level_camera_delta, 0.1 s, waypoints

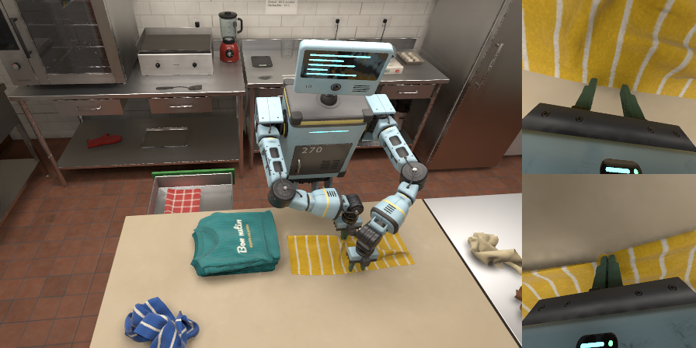R 411 1170 893, 1 100 -2, 99 -1 12, 2. L 431 1160 727, 0 100 0, 99 0 11, 42. Base. Camera 2004, 2 67 75, 100 -3 0

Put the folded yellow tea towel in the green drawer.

R499503500500500501498 L500509500500499500499 B500500500
